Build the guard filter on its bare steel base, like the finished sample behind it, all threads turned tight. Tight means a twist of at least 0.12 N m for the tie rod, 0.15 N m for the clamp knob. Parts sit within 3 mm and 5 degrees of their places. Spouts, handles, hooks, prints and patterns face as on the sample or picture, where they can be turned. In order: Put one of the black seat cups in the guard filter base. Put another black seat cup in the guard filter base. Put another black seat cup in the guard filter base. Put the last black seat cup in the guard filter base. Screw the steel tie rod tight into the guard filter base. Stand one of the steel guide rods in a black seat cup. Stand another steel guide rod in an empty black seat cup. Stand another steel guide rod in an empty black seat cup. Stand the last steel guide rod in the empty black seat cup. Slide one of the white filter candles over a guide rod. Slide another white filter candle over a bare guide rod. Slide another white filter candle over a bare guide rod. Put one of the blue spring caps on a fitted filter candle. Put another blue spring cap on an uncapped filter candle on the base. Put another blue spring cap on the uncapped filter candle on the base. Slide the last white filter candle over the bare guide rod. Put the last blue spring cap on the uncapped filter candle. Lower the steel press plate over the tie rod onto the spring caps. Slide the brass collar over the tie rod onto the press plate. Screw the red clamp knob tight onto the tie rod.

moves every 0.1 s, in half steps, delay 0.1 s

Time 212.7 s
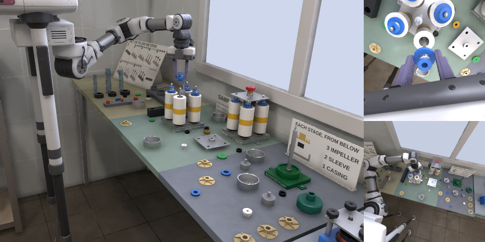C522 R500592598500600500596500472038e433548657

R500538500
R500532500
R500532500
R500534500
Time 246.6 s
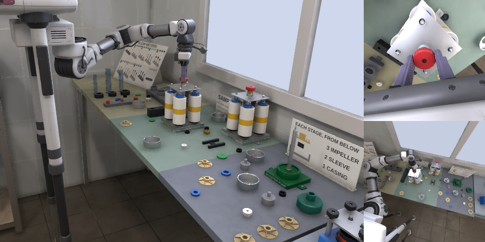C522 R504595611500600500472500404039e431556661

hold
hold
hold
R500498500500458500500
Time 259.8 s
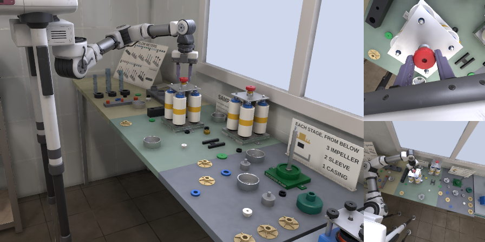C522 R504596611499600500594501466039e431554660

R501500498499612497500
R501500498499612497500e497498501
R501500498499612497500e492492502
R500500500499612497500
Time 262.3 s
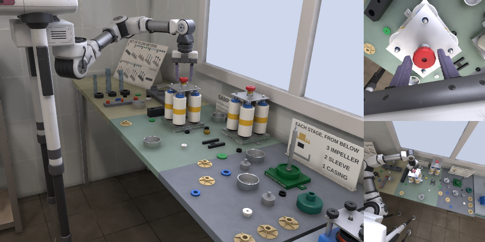C522 R504596611500600500598500517049e428544658

R502500501498384499500e499502502
R500500500500384500500e500500500
R498500499499384502500e503508502
R500500500499384502500e500500500
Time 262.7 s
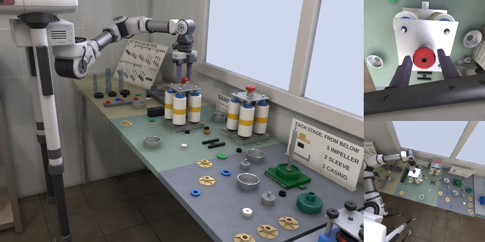C522 R504596611500600500556500583049e428544658

R500500500500384500500e500498500
R500500500500384500500e502504501
R500500500500384500500
R500500500497382501500e500500500
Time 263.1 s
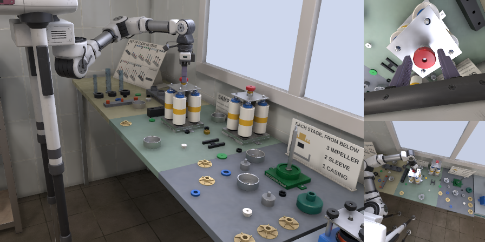C522 R504596611500600500479500598049e428544658

R500500500499382502500e500502500
R500500500500384500500e500502500
R500500500500384500500e502504501
R500500500500384500500
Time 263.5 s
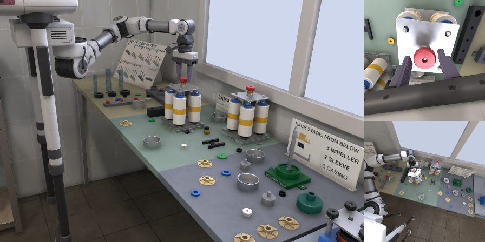C522 R504596611500600500415500552049e428544659

R500500500499384502500e501508503
R500500500499384502500e500502500
R500500500498384499500
R500500500500390500500
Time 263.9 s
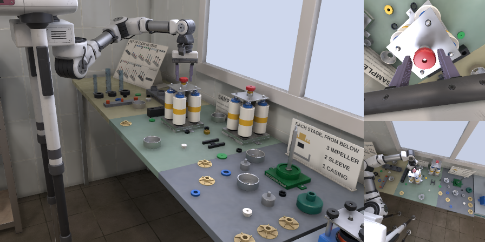C522 R504596611500600500403500475049e427543658

R500500500500428500500
R500500500499470502500
hold
R500500500500500500485
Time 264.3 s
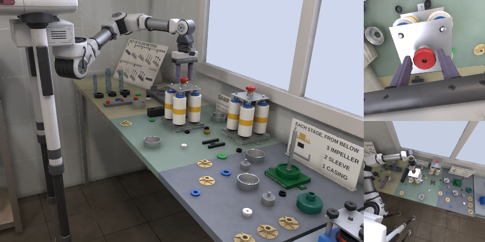C522 R504596611500600500416500445049e426540657

hold
hold
hold
hold
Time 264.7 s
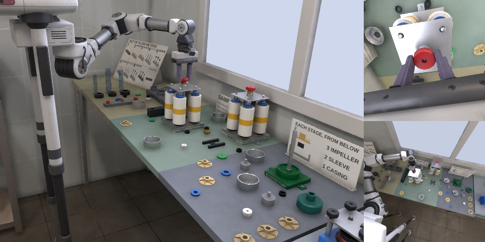C522 R504596611500600500416500445038e426540657

hold
R500500500500500500495
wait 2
R500500500500542500500
R500500500500586500500e509534512
R500500500500610500500
R500500500500612500500
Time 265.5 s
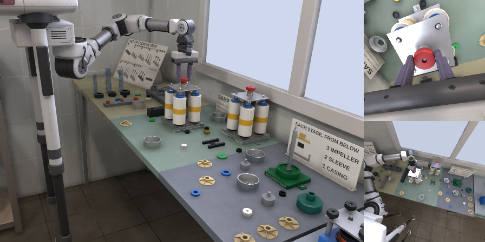C522 R504596611500600500402500480038e428545659

R500500500501612498500
R500500500501612498500
R502500501501612498500
R502500501501612498500e511534504
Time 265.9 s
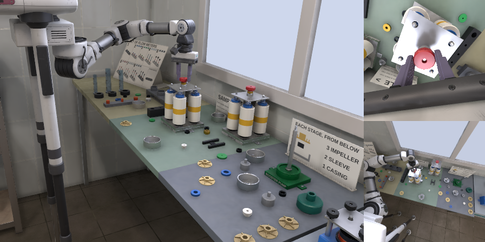C522 R504596611499600500416500554038e430551660

R502500501501612498500
R502500501499612497500e499504502
R502500501499612497500
R503500499499612497500
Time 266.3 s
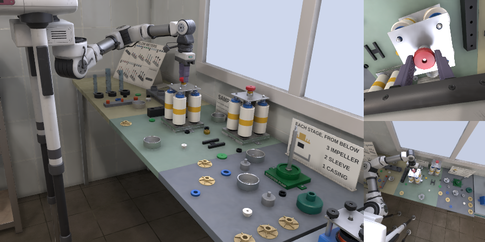C522 R504596611499600500477500597038e430553660

R503500499499614497500e500502500
R503500499499614497500e496492500
R501500498499612497500
R501500498499612497500e498508503
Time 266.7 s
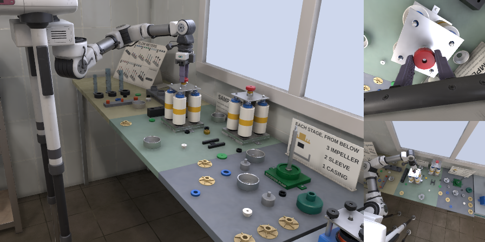C522 R504596611499600500553500585038e431554660

R501500498499612497500e498494499
R501500498499612497500
R501500498499612497500e499504502
R501498498499614497500e498492499
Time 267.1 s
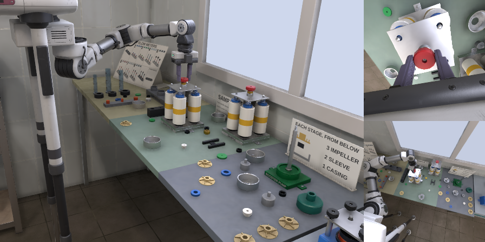C522 R504596612500600500597500525038e431555661

R501500498499614497500
R501500498501612498500
R501498498501612498500e498496499
R499498497499614497500e493490501
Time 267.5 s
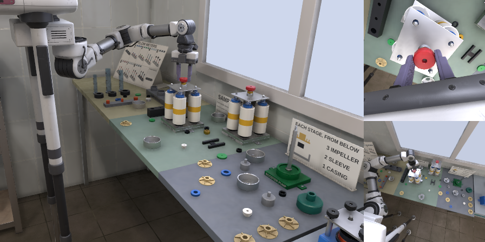C522 R504596612499600500587501450038e431555660

R499498497499614497500
R501498498499608497500e501510503
R499498497500572500500
hold
